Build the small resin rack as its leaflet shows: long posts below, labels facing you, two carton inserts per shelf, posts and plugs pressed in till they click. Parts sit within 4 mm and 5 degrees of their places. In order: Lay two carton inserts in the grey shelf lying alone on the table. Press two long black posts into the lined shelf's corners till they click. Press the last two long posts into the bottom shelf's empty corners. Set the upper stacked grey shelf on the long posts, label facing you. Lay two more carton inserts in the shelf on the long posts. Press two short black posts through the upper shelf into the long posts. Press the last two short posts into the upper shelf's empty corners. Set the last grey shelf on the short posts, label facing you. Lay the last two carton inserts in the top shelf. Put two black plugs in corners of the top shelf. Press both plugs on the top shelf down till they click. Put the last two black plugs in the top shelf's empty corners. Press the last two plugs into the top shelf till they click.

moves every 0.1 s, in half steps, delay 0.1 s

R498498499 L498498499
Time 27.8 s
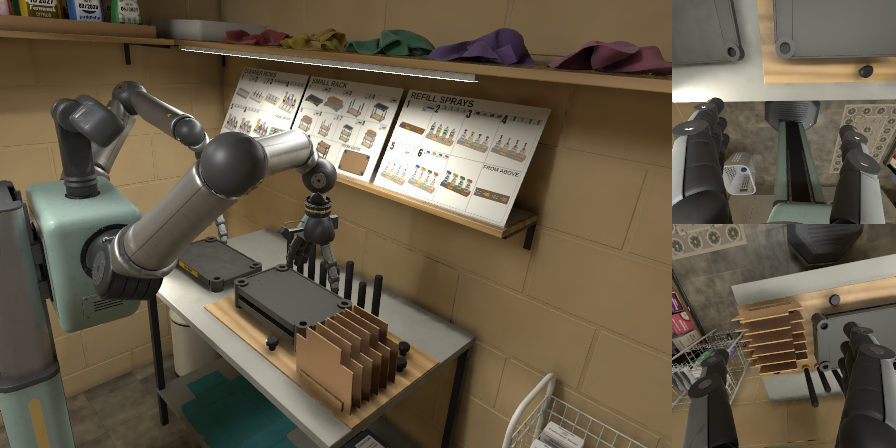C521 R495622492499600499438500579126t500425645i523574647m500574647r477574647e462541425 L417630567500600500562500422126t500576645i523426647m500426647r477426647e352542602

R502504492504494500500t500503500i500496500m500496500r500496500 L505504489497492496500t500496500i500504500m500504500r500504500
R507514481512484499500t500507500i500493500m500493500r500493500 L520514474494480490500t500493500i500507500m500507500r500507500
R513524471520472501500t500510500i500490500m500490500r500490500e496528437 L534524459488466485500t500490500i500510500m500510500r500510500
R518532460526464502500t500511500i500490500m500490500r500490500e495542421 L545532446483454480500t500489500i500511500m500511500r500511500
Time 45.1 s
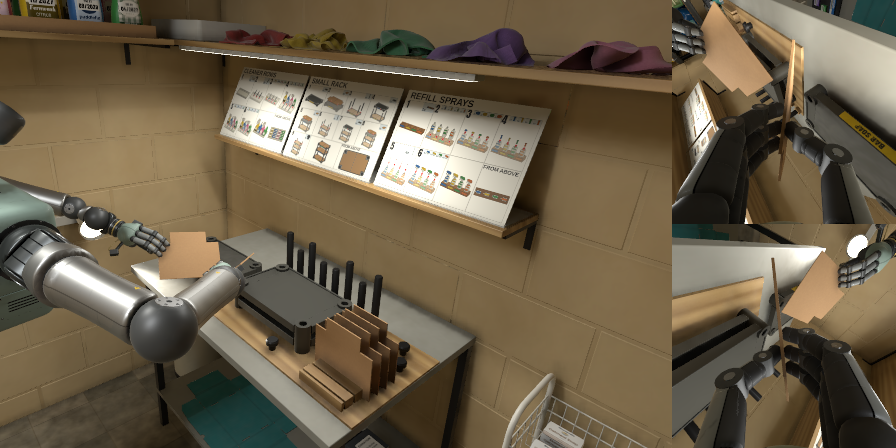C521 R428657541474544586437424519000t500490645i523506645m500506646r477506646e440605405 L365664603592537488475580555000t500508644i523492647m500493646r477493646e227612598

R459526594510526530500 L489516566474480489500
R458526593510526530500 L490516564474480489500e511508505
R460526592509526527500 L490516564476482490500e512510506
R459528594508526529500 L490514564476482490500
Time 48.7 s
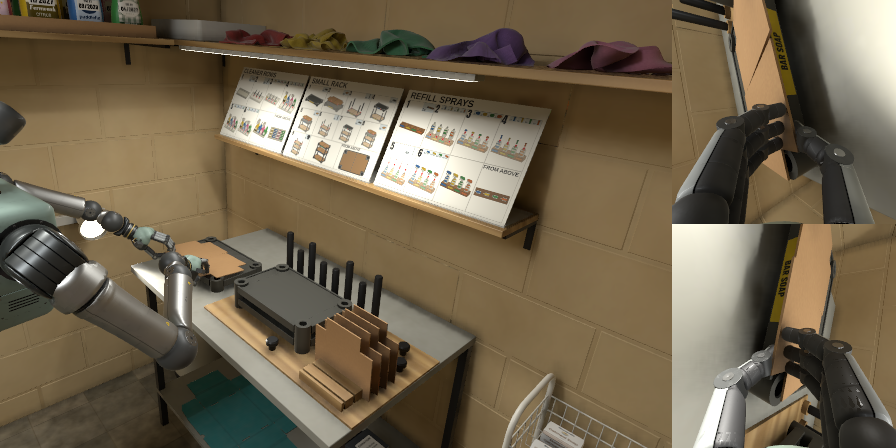C521 R393691612511556582513417555001t500488646i523507645m500507645r477507645e415670479 L355690650581557514445582486002t500513646i523493646m500493646r477493646e237616603

R499504497496500500500
hold
hold
Rt500513493i500496498m500496498r500496498 L499502497t500488495i500505498m500506498r500505498
R501502498t500505498i500499499m500498499r500499499 Lt500496498i500502499m500502499r500502499
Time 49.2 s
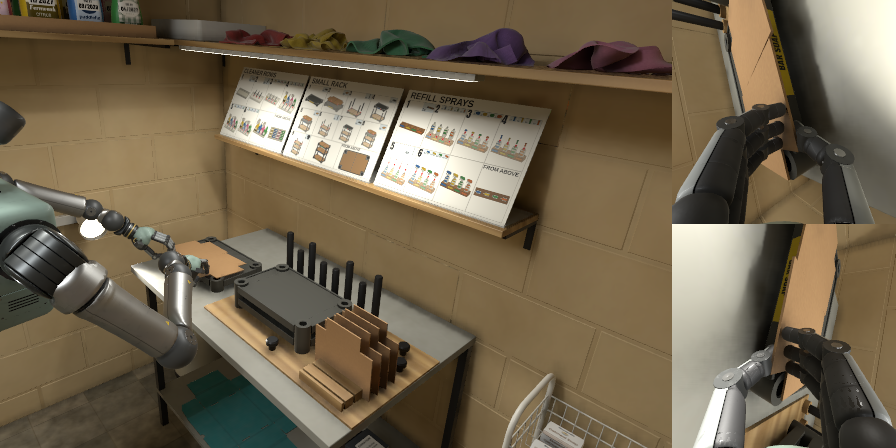C521 R393691611512557581513418555002t500487646i523507646m500507646r477507646e415670480 L355690650581557514444582486002t500513646i523493646m500493646r477493646e238616603

Rt500499500i500501500m500501500r500501500 Lt500501500i500499500m500499500r500499500
hold
Ri500501500m500501500r500501500 Li500499500m500499500r500499500
Rt500500499i500502500m500502500r500502500 Lt500500499i500499500m500499500r500499500
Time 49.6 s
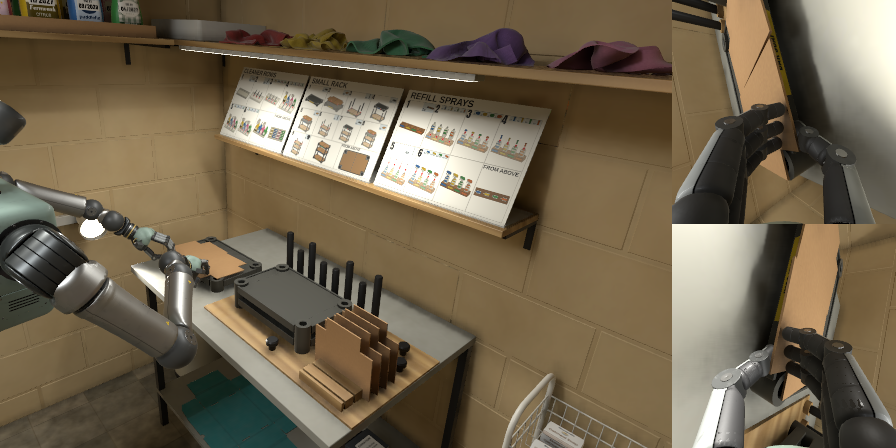C521 R393692611512558581513418556005t500485646i523507646m500508646r477508645e414670480 L355691650580558514443581486006t500516647i523492646m500492646r477492646e238616603

Rt500498499i500504500m500504500r500504500 Lt500502499i500497500m500497500r500497500
Rt500494499i500509501m500509501r500509501 Lt500506499i500492500m500492500r500492501
Rt500493499i500510501m500510501r500509501 Lt500507498i500491500m500489500r500489500
Rt500496499i500507501m500507501r500506501 Lt500504499m500492501r500493501
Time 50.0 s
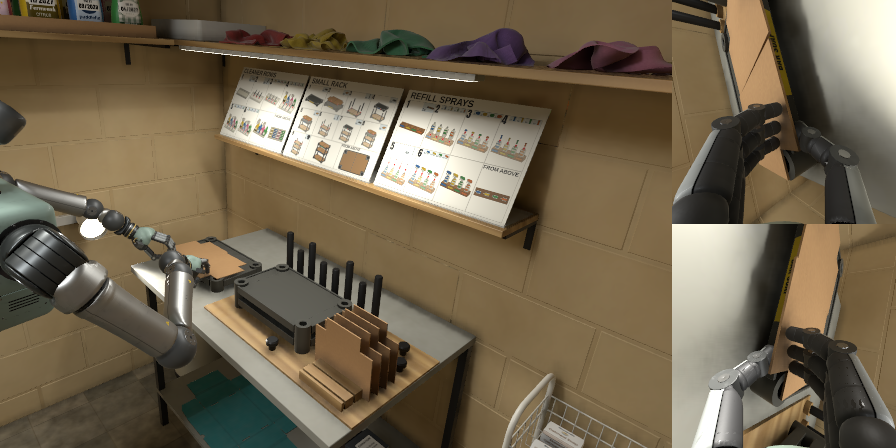C521 R393692611511558581513419557013t500482646i523513646m500513646r477513646e414670480 L355691650580559514443581486013t500518646i523487646m500487646r477487646e238616604

Lt500501500m500496501
Rt500501500i500501500 Lt500499500
R499498497 L500498496
R490502488 L491502487
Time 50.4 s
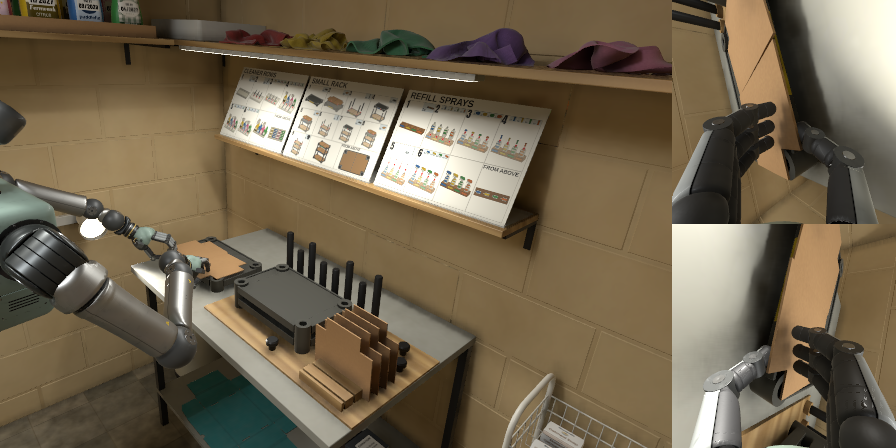C521 R393692611511558581513419557021t500479645i523518647m500518647r477517646e414670480 L355690650580559514443581486022t500521645i523482646m500481647r477482647e238616604

R481504479 L482504478
R477500484496500500500 L484498470501500503500t500499500
R473492495492500498500 L497492467501502507500
R472486511488500496500r500501500 L514486469501502512500
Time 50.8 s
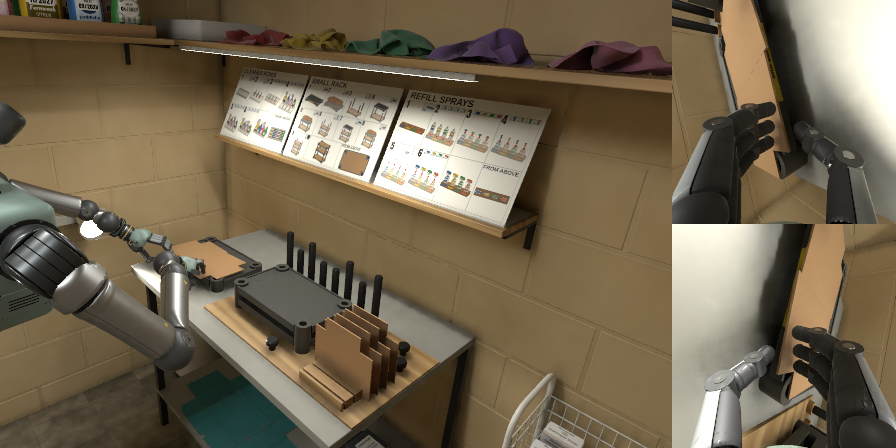C521 R389692609511560579513420559020t500480645i523518647m500518647r477517646e413671479 L352691645579560514442580486021t500520645i523482646m500482647r477482647e235615602

R478486522486500497500e468496555 L527482473502502514500
R490488524490500497500 L530486486502502510500
R504492520494500499500 L526492502502500505500
R510494516 L521496508e529496513
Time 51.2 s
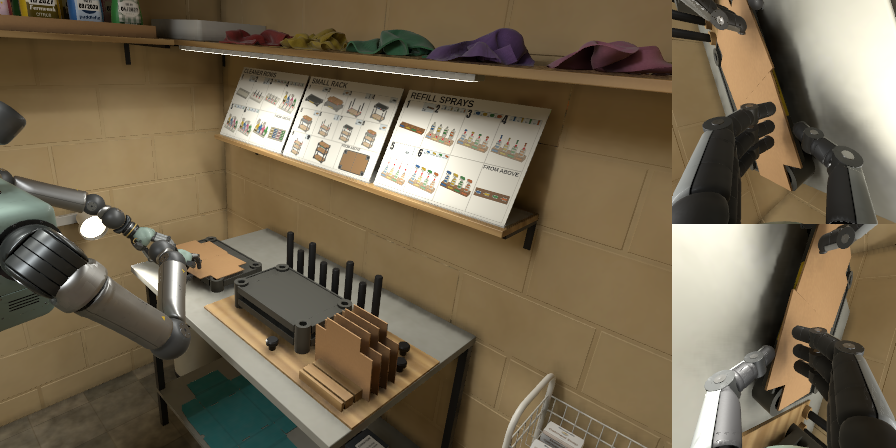C521 R385690614513566574511425565020t500480645i523518647m500518647r477518646e408671488 L357689641574566513435575487021t500520645i523482646m500482647r477482647e238614604

R512496515 L520496514
R516498513 L519496516
R514498512498500499500 L515498514498500504500
R513494505484500501500 L507494513496500516500
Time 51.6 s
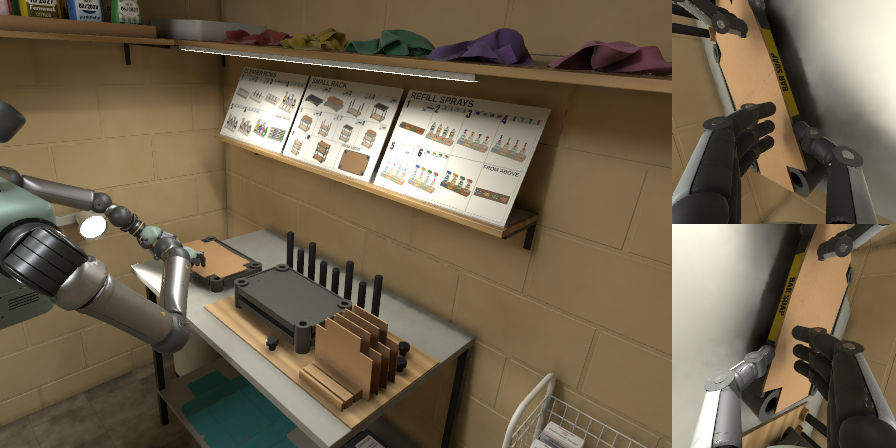C521 R388690617513567573511426566020t500480645i523518647m500518647r477518646e407669492 L361689645573567514434574487021t500520645i523482646m500482647r477482647e243613606

R512492495470500505500 L497492510495500529500
R511492492472500506500 L496490512495500527500
R511498496480500504500 L499494511496500521500
R511498501 L504496509
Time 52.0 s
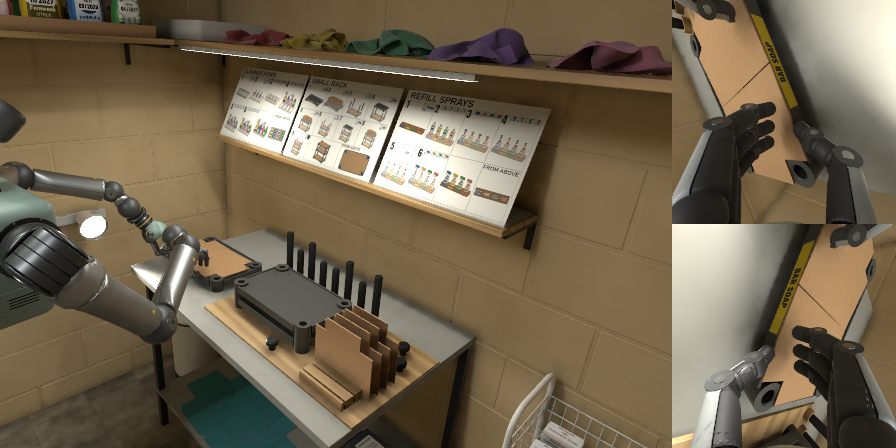C521 R391689617510579561513438578020t500480645i523518647m500518647r477518646e396669500 L361688648561579511423562485020t500520645i523482646m500482647r477482647e251610609

R511496505496500500500 L510496507500500504500
R512496508 L512496508
R509494509 L512494506
R500488500 L504488497
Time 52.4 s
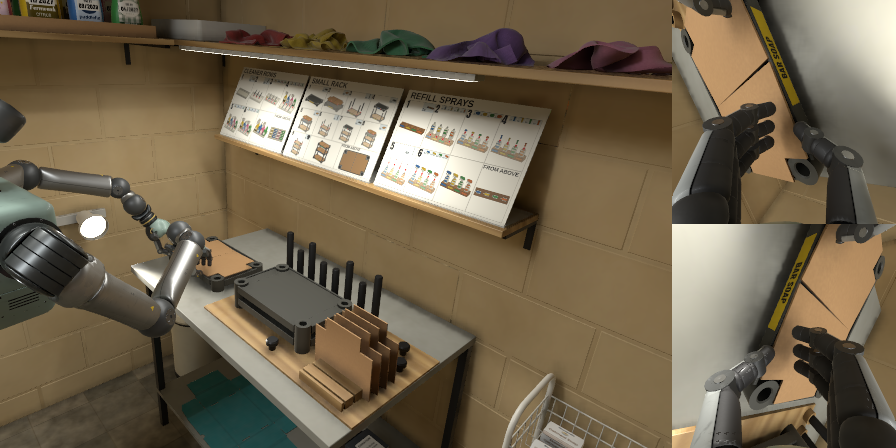C521 R393689619510581558513441580020t500480645i523518647m500518647r477518646e394667504 L363688650558581510421559485021t500520645i523482646m500482647r477482647e256609610

R489480495 L498478486
R486472497 L500472482
R487470503 L506470488
R494480504 L508480493
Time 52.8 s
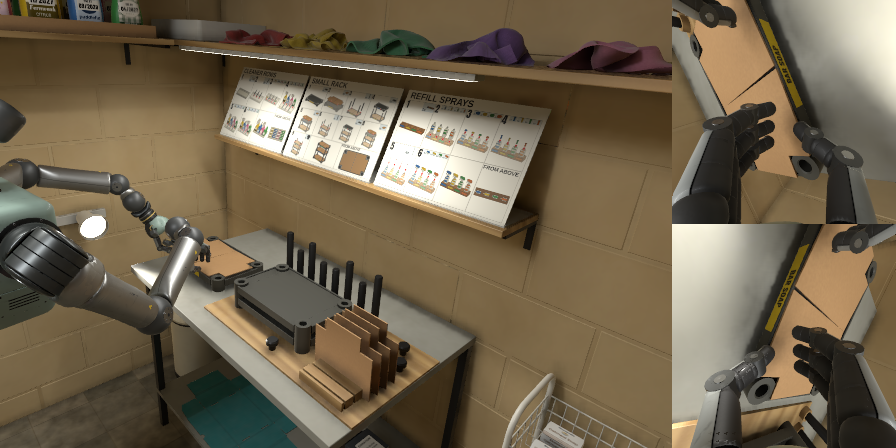C521 R391684619510581558513441580020t500480645i523518647m500518647r477518646e392666506 L363683648558581510421559485021t500520645i523482646m500482647r477482647e255607610

hold
R501498498
L499498497
hold
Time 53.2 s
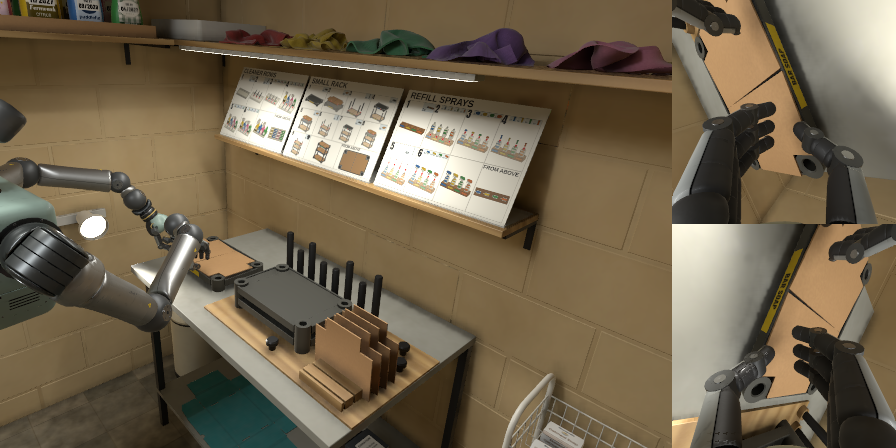C521 R391683620510581558513441580020t500480645i523518647m500518647r477518646e390665508 L364682648558581510421559485021t500520645i523482646m500482647r477482647e255607610

hold
hold
R499496497
hold
hold
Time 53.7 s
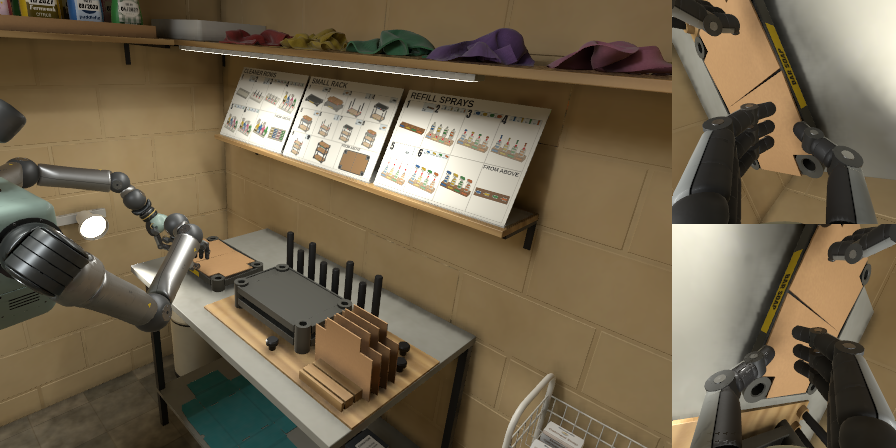C521 R390683620510581558513441580020t500480645i523518647m500518647r477518646e390665508 L364682648558581510421559485021t500520645i523482646m500482647r477482647e255607610

R500498496
hold
L499498511e510496503
R501498494 L497498532e518494505
R502498492 L496498556e529498505
R503498490 L495500576e543498508
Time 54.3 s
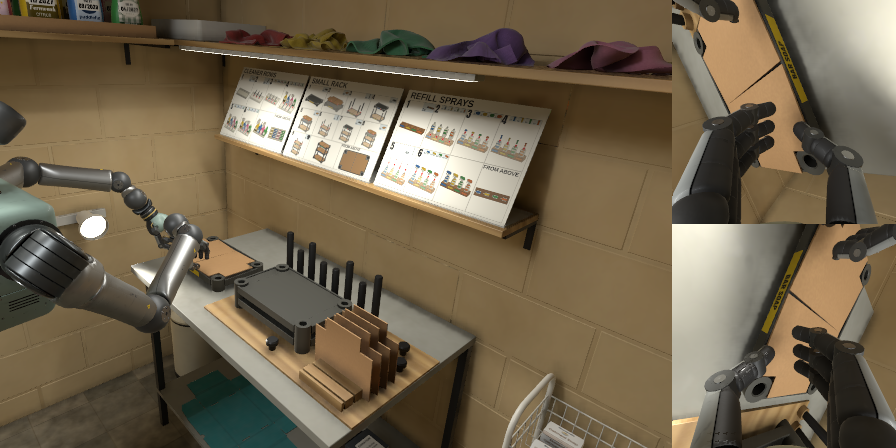C521 R390683620510581558514441580020t500480645i523518647m500518647r477518646e389666508 L364682651558581510421559485021t500520645i523482646m500482647r477482647e257606610

R503500490 L493502586
R501500489500502500500 L493500590
R501500489 L492500588502500501500
R501500489 L492500588
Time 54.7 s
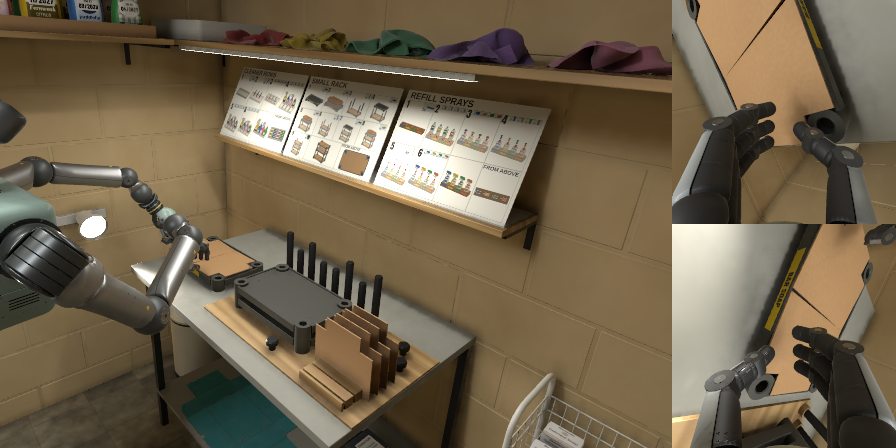C521 R391683618511581558514441580020t500480645i523518647m500518647r477518646e389667507 L363683670558581510421559484021t500520645i523482646m500482647r477482647e267606612

R503508490 L496506570
R506522496 L502518532
R508524502 L504522506
R509514505 L505514494503500499500
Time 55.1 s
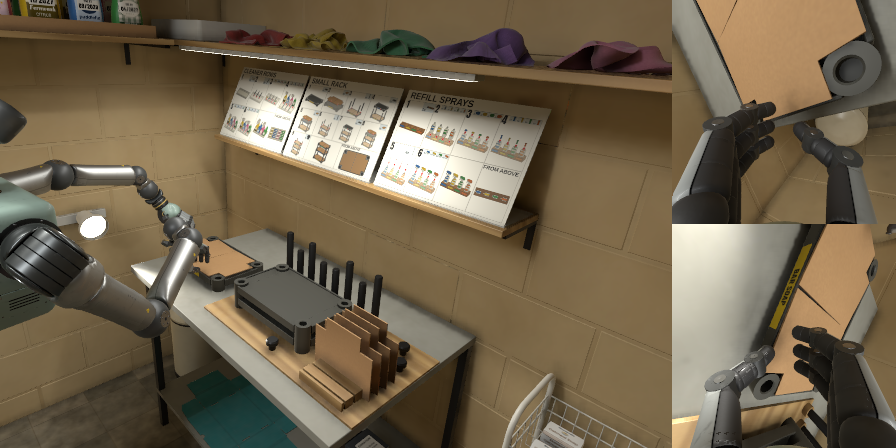C521 R391686617511581558514441580020t500480645i523518647m500518647r477518646e391668505 L362686684558581509421559485021t500520645i523482646m500482647r477482647e282608612

R508504506501500498500 L507504490
R509500509 L506500488
R510496507 L506498488
R512496506 L508498488
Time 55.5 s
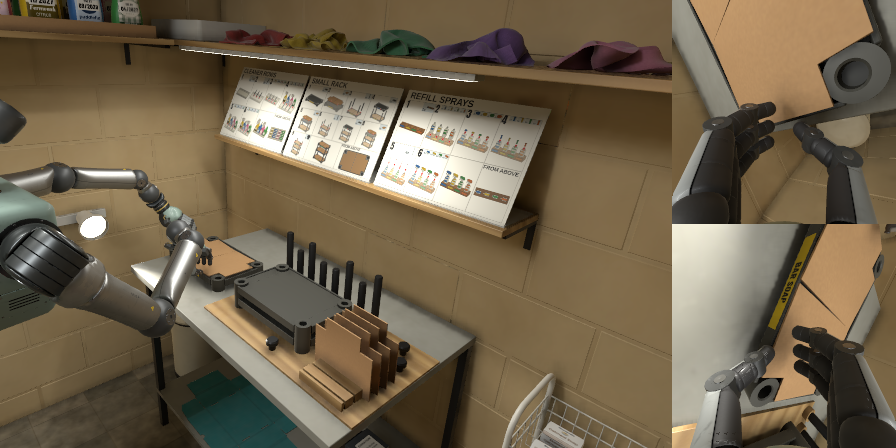C521 R393688619511581558514441580020t500480645i523518647m500518647r477518646e394667505 L364688683559580510421559485021t500520645i523482646m500482647r477482647e282609611

R505492503 L504490493
R496482491 L495480502
R488474487 L490474493
R490474493 L493476461
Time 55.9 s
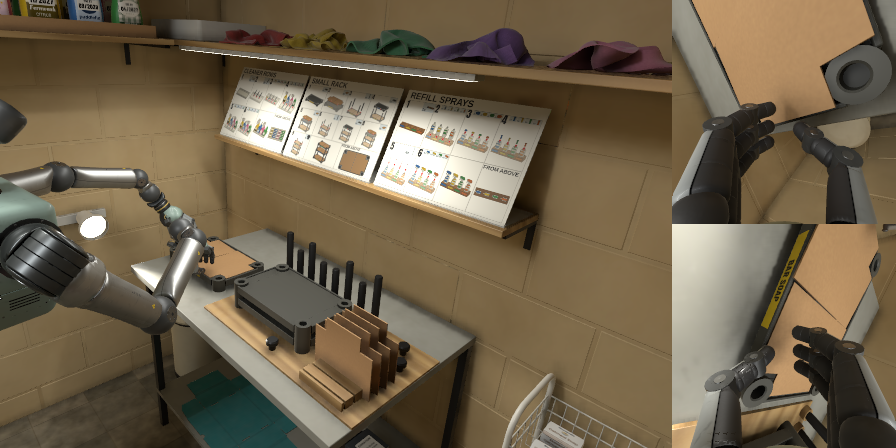C521 R394687620511581558514441579020t500480645i523518647m500518647r477518646e394666506 L364686683558580510421559486021t500520645i523482646m500482647r477482647e282608612

R493480501 L497482431
R496488503 L499490414e431494499
R496494503e505490512 L503498405e439496496
R496496503 L504500403498500499500
